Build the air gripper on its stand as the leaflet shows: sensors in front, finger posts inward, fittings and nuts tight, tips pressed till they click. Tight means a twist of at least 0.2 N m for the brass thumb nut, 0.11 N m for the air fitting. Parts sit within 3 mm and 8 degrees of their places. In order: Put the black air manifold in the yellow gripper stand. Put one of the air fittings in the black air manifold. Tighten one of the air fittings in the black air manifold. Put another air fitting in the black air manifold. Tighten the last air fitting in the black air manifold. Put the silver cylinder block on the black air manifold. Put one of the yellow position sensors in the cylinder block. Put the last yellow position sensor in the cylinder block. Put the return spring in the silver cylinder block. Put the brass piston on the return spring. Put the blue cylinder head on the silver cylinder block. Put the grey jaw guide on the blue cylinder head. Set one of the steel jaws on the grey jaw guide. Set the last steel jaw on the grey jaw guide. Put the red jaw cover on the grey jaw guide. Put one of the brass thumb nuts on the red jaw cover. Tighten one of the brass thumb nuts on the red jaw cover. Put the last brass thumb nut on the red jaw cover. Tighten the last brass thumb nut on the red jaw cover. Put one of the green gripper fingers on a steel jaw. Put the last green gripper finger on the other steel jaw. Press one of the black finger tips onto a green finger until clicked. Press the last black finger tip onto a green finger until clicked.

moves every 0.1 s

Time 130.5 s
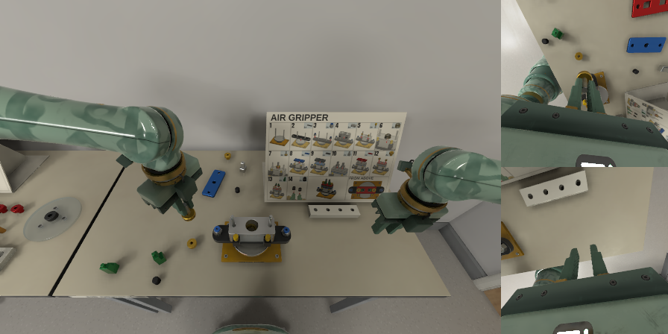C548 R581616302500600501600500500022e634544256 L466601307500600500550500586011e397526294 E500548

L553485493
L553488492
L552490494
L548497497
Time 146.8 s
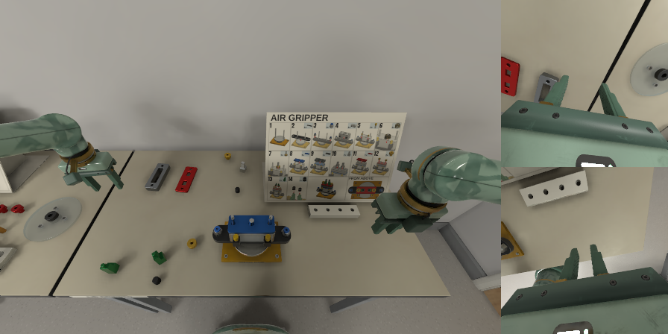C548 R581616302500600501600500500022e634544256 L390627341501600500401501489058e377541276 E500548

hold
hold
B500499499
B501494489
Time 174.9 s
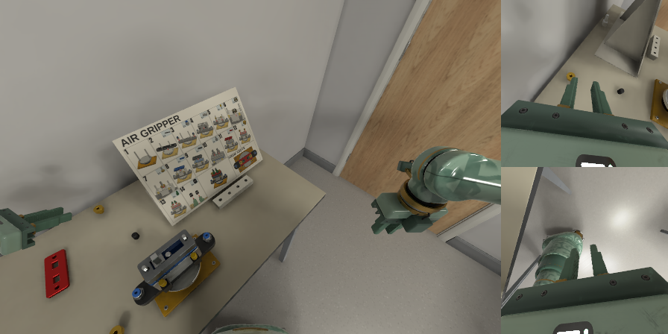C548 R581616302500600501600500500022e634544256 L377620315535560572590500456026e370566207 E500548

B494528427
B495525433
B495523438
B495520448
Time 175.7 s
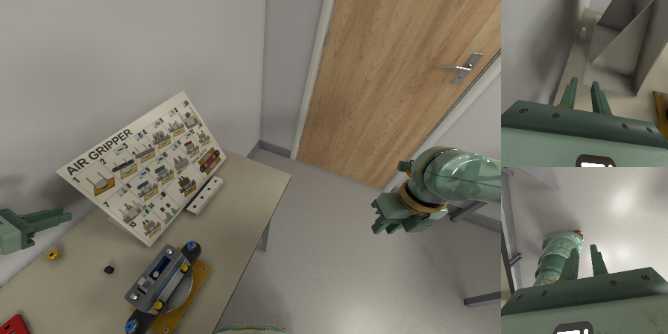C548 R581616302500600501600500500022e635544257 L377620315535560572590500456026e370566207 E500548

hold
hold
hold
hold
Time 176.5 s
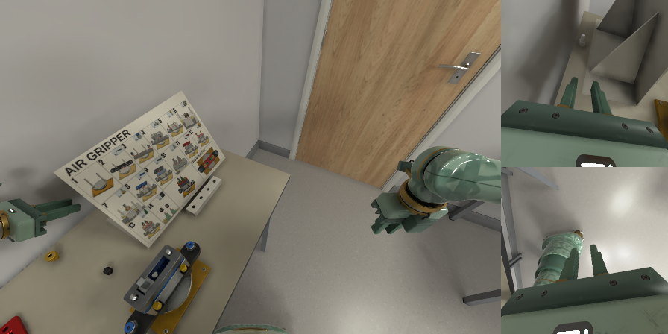C548 R581616302500600501600500500022e634544257 L379619323534560572590500457026e367565213 E500548

L513495533
L514495532500500500500
L514496531500501500500
L513496529500502500500
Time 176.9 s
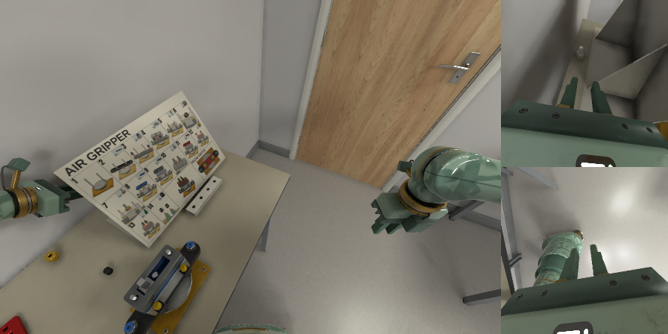C548 R581616302500600501600500500022e634544257 L386618337535560572590499456026e364560228 E500548

L513496527
L513497525500502499500
L513498524500502499500
L513499522501502500500
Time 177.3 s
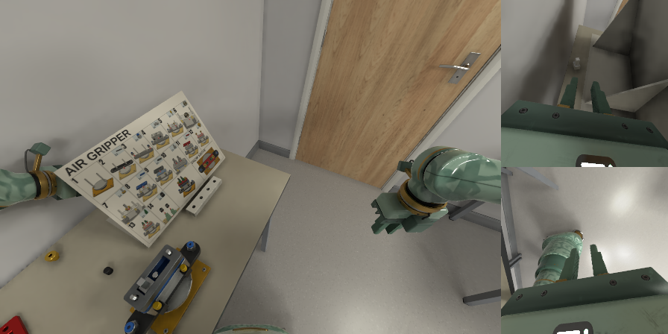C548 R581616302500600501600500500022e634544257 L391617348538560571589498454026e366565238 E500548

L512499521501502500500
L511499519500502499500
L511499519500502499500
L510500517
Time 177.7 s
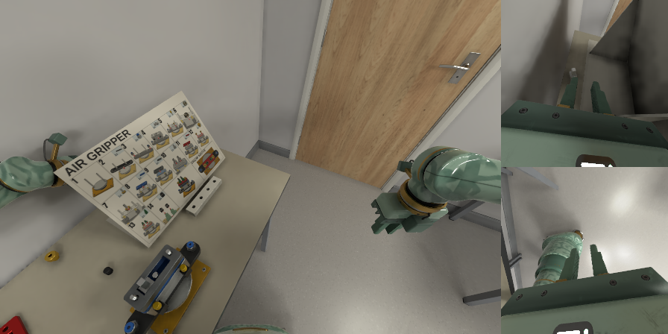C548 R581616302500600501600500500022e634544257 L396617356541559570587498451026e370572245 E500548

L509500516501501500500
L509500515
L508502514500501500500
L507502514
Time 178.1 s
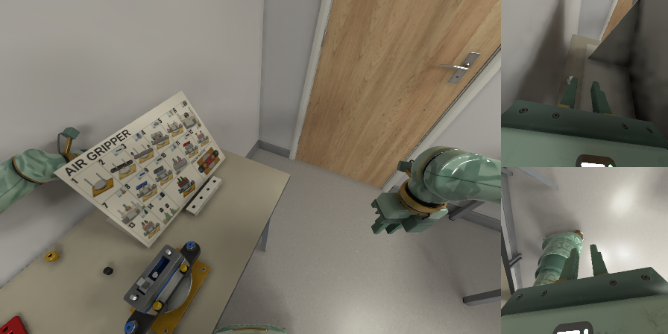C548 R581616302500600501600500500022e634544257 L399617363542559569586498450026e373576252 E500548

L507503514500500499500
L507503513500499499500
L506505513501498499500
L506505513501497499500
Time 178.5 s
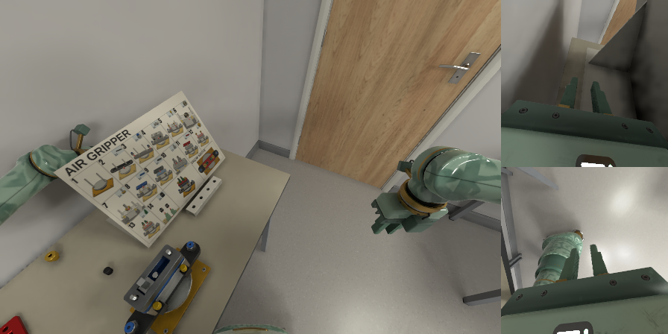C548 R581616302500600501600500500022e634544256 L402619369542558570587497451026e377578257 E500548

L504508512500496500500
L502509512500495500500
L501511510500493499500
L498513508500492499500
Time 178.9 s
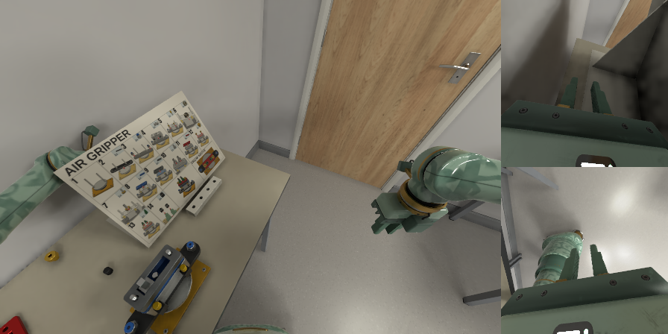C548 R581616302500600501600500500022e634544256 L403623373537558573590496457026e381581261 E500548

L496514506500490500500
L494514504500489500500
L493515501500489500500
L492514500500489500500
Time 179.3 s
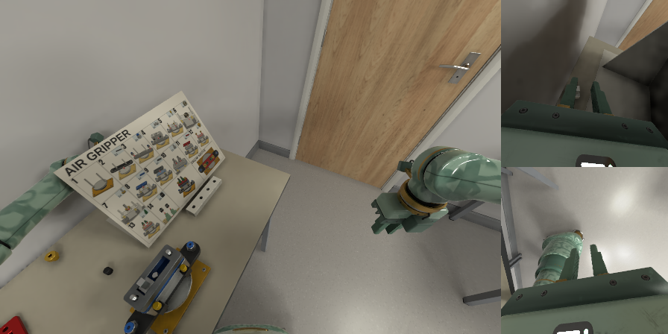C548 R581616302500600501600500500022e634544256 L400630375525558578596495473026e383584261 E500548

L492512499500490500500
L493510499500492500500
L495506499500495500500
hold
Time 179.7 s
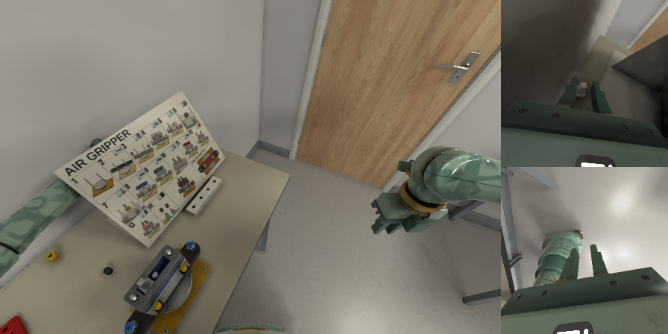C548 R581616302500600501600500500022e634544256 L398634375517558580598495482026e385587260 E500548

hold
hold
L501502501
L501506502
L502508503
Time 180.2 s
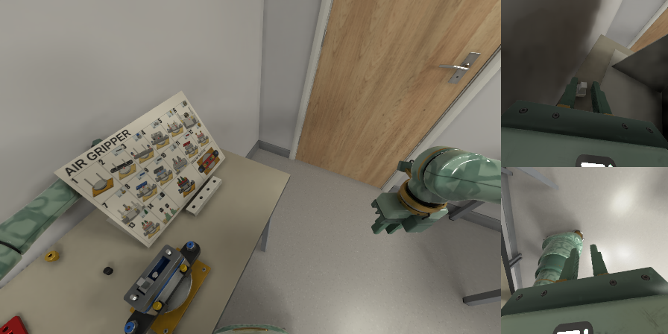C548 R581616302500600501600500500022e634544257 L398635375517558580598495482026e386588261 E500548

L502508504
L502508505
L502508504
L502508503
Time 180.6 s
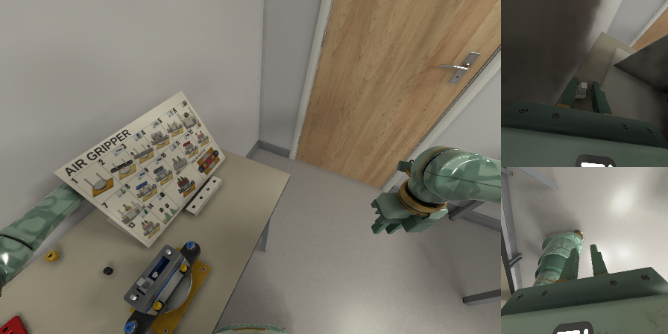C548 R581616302500600501600500500022e634544256 L399638377517558580598495482026e388589263 E500548

L501507503
L501504502
hold
hold
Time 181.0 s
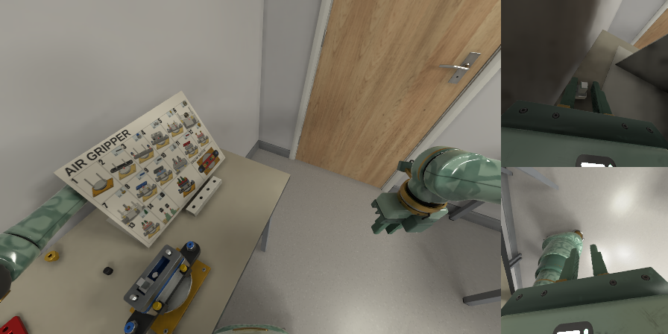C548 R581616302500600501600500500022e634544256 L400641378517558580598495482026e390590264 E500548

L500499499500500500474
hold
L500500500
hold
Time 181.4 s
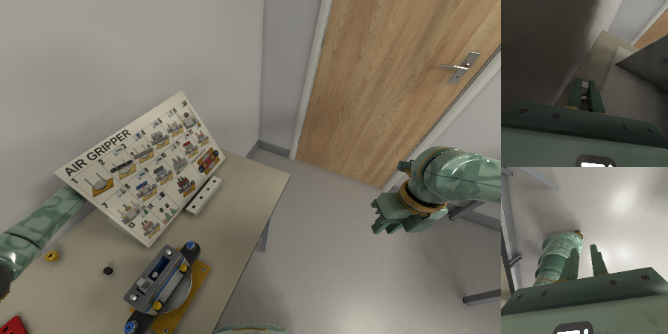C548 R581616302500600501600500500022e634544257 L399641378517558580598495482011e390590264 E500548

hold
hold
L499496498
L499492496
L499489494
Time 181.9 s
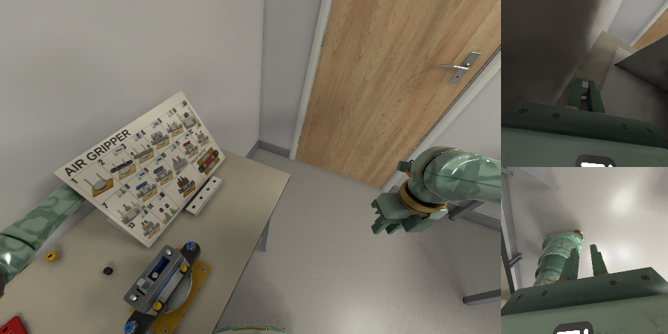C548 R581616302500600501600500500022e634544256 L399639377517558580598495482011e389589263 E500548

L499488494
L498488494
L499488495
L501488496501503500500
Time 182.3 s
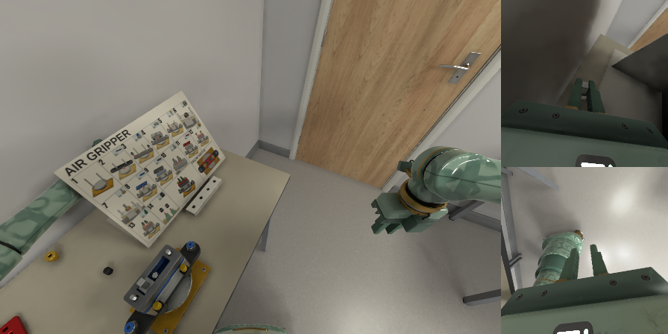C548 R581616302500600501600500500022e634544256 L399634375517558580598495482011e386588260 E500548

L505487498501506500500
L507486500500509500500
L508485500500511500500
L508485499500511500500
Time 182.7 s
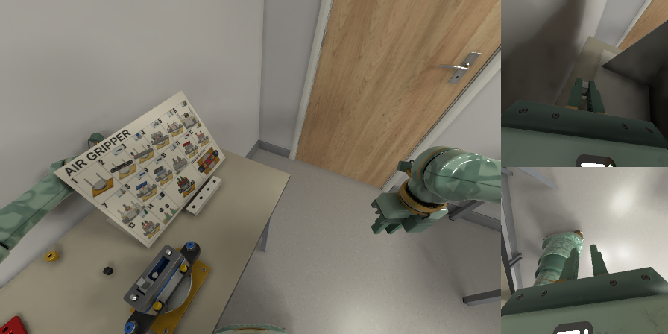C548 R581616302500600501600500500022e634544256 L402628374528558577595496469011e383584261 E500548

L507485497501511500500
L506485495501510500500
L504485493500510501500
L501486491500508501500
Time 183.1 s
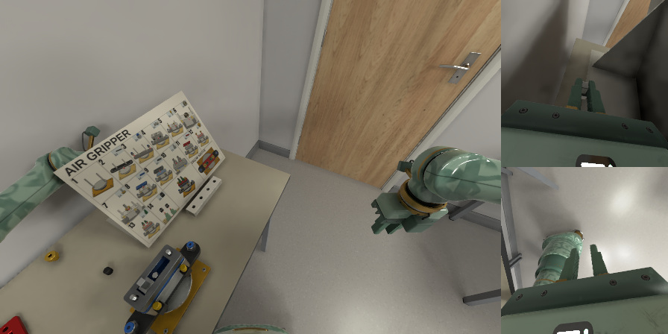C548 R581616302500600501600500500022e634544256 L404622372538558572589497455011e380581261 E500548

L499488489500507500500
L497490487500505500500
L496491487500504500500
L495494486500503501500
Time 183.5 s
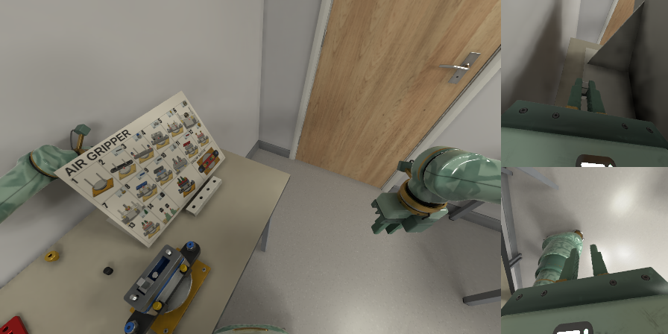C548 R581616302500600501600500500022e634544256 L402618367543558569586497449011e377577258 E500548

L495495486
L494495486
L493496485
L493497484
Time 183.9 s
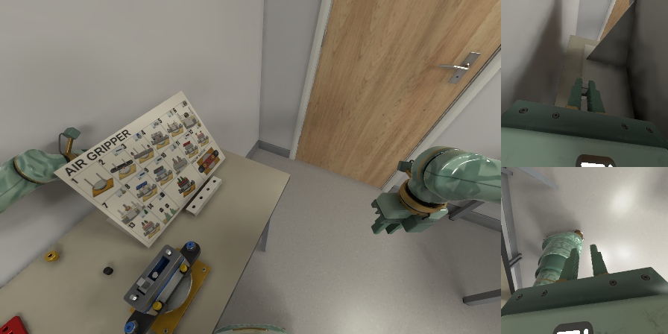C548 R581616302500600501600500500022e634544256 L400617362543558569586498449011e373575252 E500548

L492497484
L491498483
L491498481500499501500
L490499480500498501500
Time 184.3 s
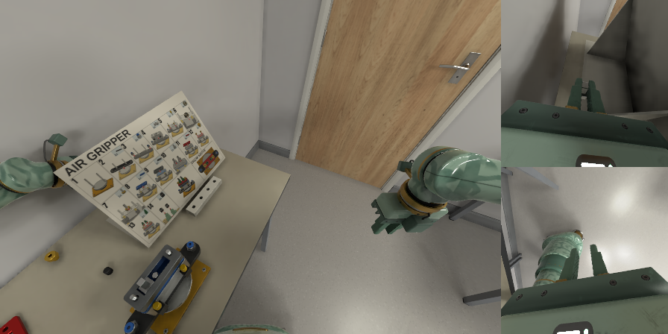C548 R581616302500600501600500500022e634544256 L396616353542558570586499450011e369570245 E500548

L489499479500498500500
L488500477500498500500
L487500476500498500500
L487500474501498500500
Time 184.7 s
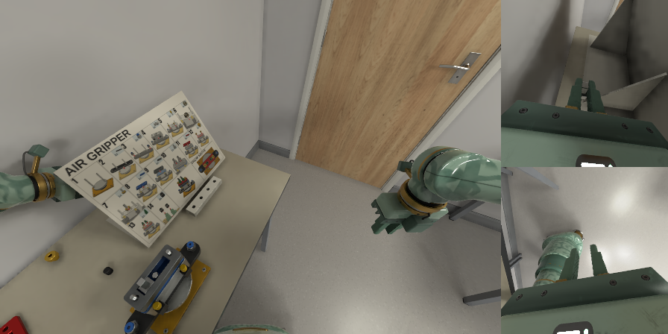C548 R581616302500600501600500500022e634544256 L391616344539558571588499453011e365563237 E500548

L487501473501497500500e494482478
L488502472500497500500e497491475
L488503472500498500500e501502471
L486503469500498500500e504508467
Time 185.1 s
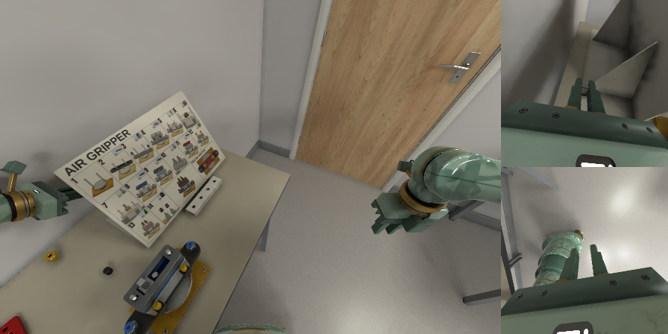C548 R581616302500600501600500500022e634544256 L386617334537558573590499456011e364558226 E500548

L484502467500498500500
L485503465500498500500
L486503466501498500500
L489502472
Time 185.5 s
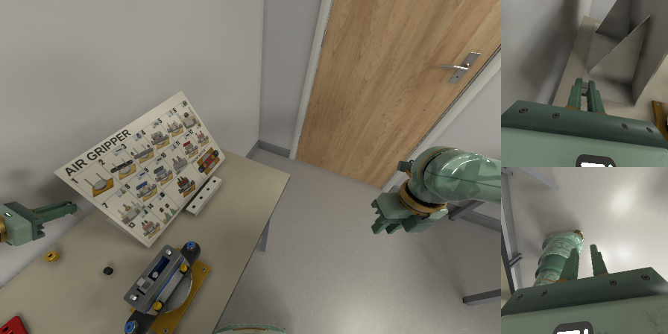C548 R581616302500600501600500500022e634544256 L379618318534557575591500459011e367563211 E500548

L492502480
L496501489
hold
hold
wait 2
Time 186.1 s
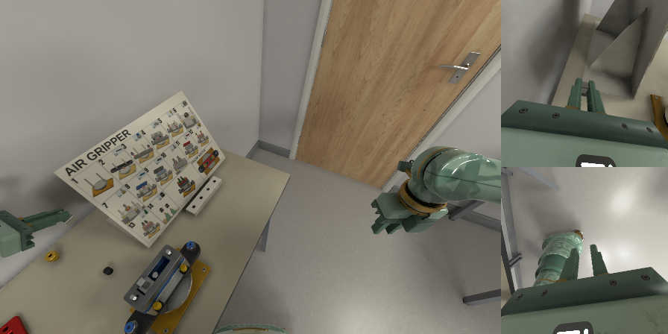C548 R581616302500600501600500500022e634544256 L377618314534557575591500459011e370564205 E500548

B499500501
B496502510
L500500499 B491504526
B485506543
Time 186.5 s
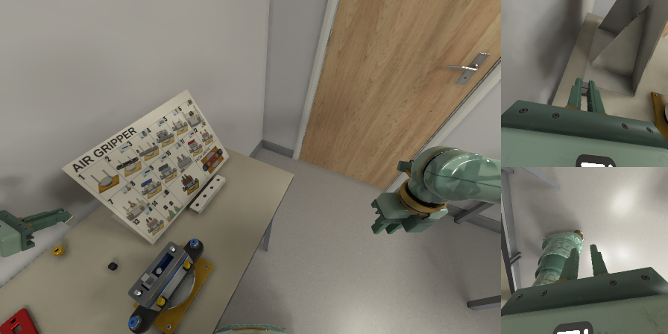C548 R580617302500600501600500500022e634544256 L377618314534558574591500459011e369564205 E500548

L499500498501500499500 B481507555
B478508564
B475508569
B474509571
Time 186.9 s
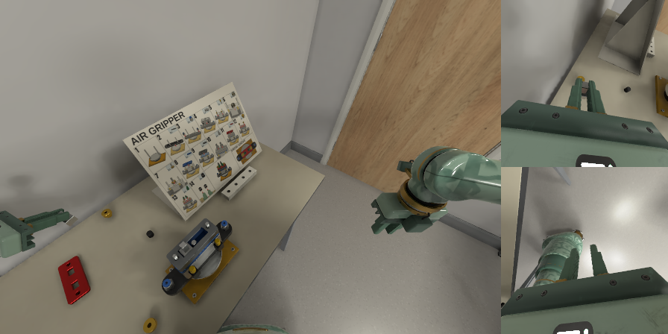C548 R581617302500600501600500500022e634544256 L378619314534557575591499459011e370565205 E500548

B476509568
B480507558
L501499501 B484506547
B489504530
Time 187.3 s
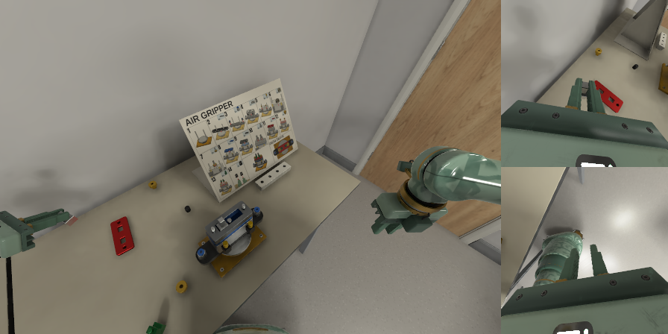C548 R581616302500600501600500500022e635544257 L378619314535556575591499459011e370565206 E500548

B495502515
hold
hold
hold
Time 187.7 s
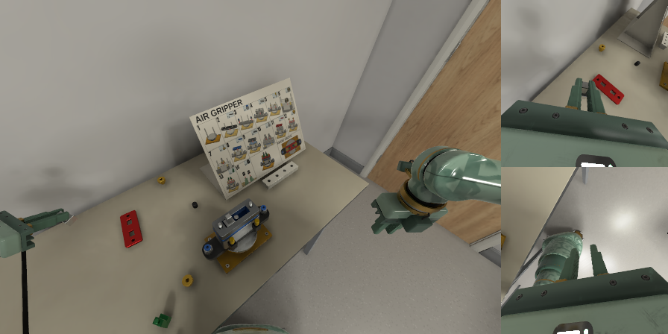C548 R581617302500600501600500500022e634544256 L378618314534557575591499459011e370565205 E500548

hold
L508498502501501500500
L518496507501502499500
L531493511504503498500
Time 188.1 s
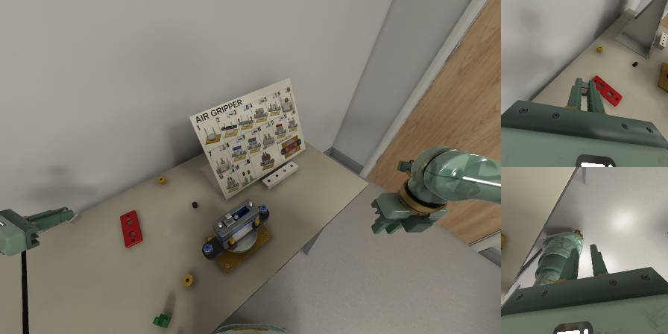C548 R581616302500600501600500500022e634544257 L380618315535556575591500458011e369565206 E500548

L539491513508504496500
L544489513511505494500
L546487513513505493500
L547486512514505492500
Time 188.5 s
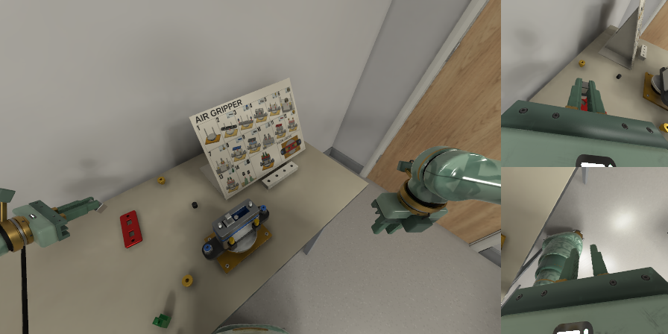C548 R581616302500600501600500500022e634544257 L396614321543545579588499452011e372572208 E500548

L547485510514506492500
L547485508512506493500
L547486506508506495500
L547487504504506497500
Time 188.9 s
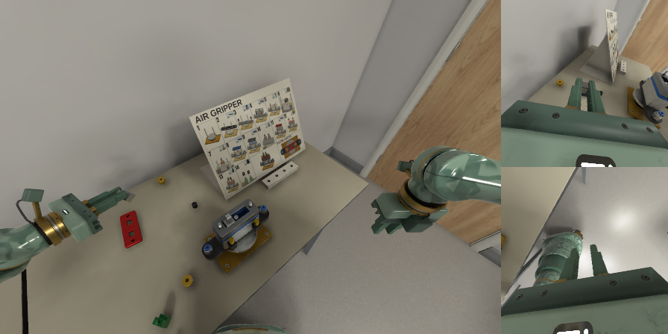C548 R581616302500600501600500500022e634544257 L416609325553525581584500446011e377583210 E500548

L545488503501506499500
L536491501499505500500
L526493500499504501500
L522494500499503501500
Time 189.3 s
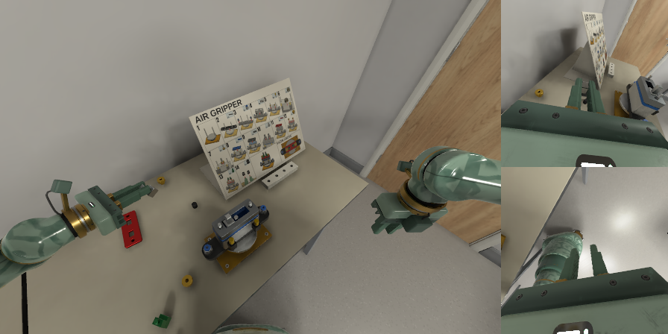C548 R581616302500600501600500500022e634544257 L434604326559524577579500439011e371576220 E500548

L523493500499504500500
L522493499499503500500
L520494499498502502500
L517495499497502503500
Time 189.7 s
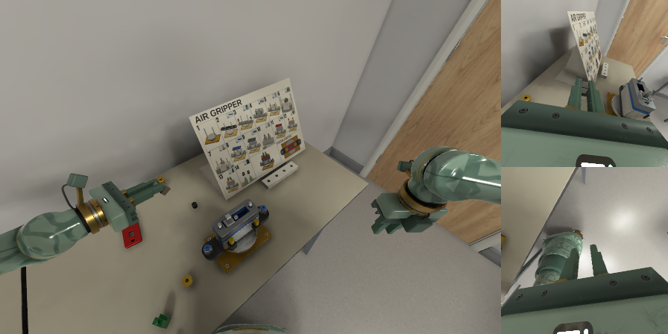C548 R581616302500600501600500500022e634544256 L443602326562526574577499436011e364560236 E500548

L520496498497503502500
L524494497498503502500
L530492497497503503500e504500522
L535492496495504504500e506502526
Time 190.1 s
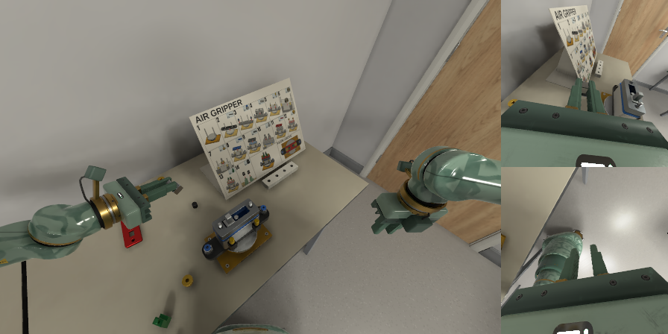C548 R581616302500600501600500500022e634544257 L453600326564531570574499433011e365558244 E500548

L539492494494505506500
L542491493493506507500
L544491491493506507500
L545492488493506507500
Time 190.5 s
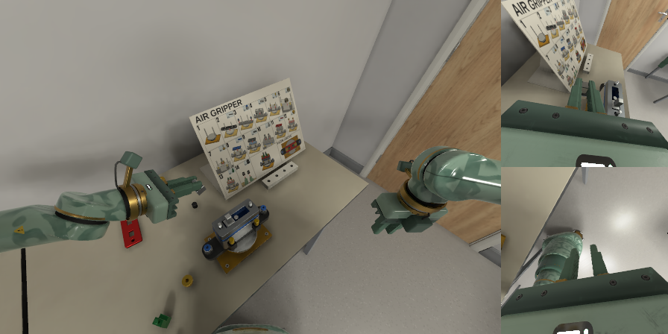C548 R581616302500600501600500500022e634544257 L471596323566544562569500427011e370559260 E500548

L545494486493505507500
L544496486494505507500
L542502486496504504500
L538508486498503502500
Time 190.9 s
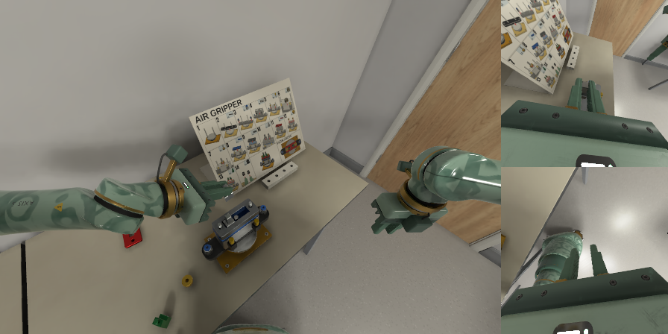C548 R581616302500600501600500500022e634544256 L489596317565555553563500422011e382563278 E500548

L526514489
L513517493
L504516497
L501513499
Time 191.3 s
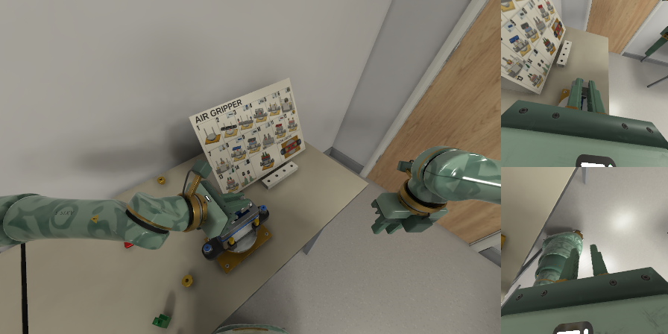C548 R581616302500600501600500500022e634544257 L497602314565555552562500422011e389570281 E500548

L500507500
hold
hold
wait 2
L499499499
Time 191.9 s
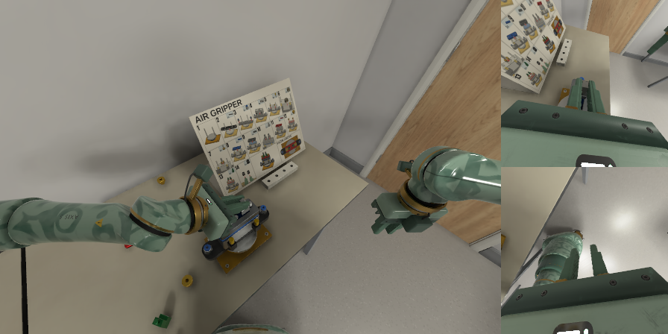C548 R581616302500600501600500500022e634544256 L497604314565555552562499422011e389571281 E500548

hold
L499499500
hold
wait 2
L500501499
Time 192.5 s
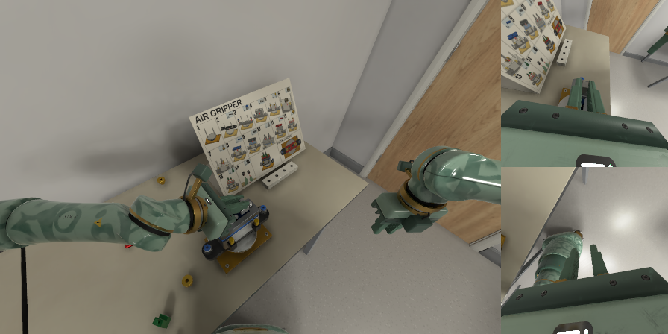C548 R581616302500600501600500500022e634544256 L497604314565555552562499422011e388571280 E500548

L500502499500501500500
L500504500
L499504500
L500505500
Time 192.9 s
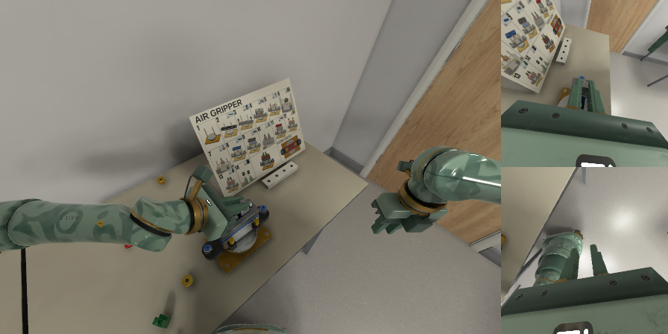C548 R581616302500600501600500500022e634544256 L497606314566555551562499421011e388572280 E500548

L500504500
L500503499
L500502499
hold
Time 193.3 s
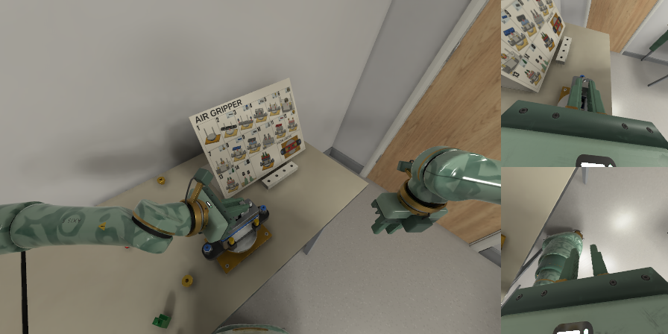C548 R581616302500600501600500500022e634544256 L497607314566555551562499421011e388572280 E500548

L500500500500500499500
hold
hold
L499502499
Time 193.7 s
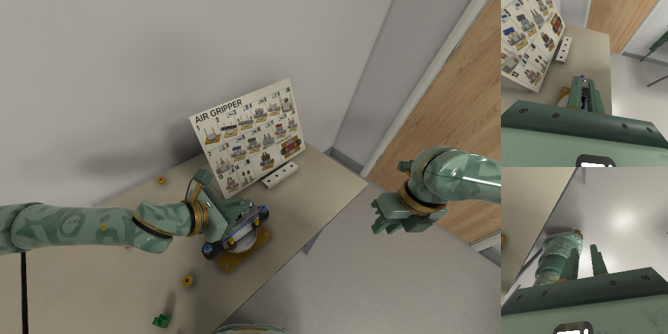C548 R581616302500600501600500500022e634544256 L497607314566555551562499421011e388573279 E500548

L499506499
L500507499
L500505500
L500504500
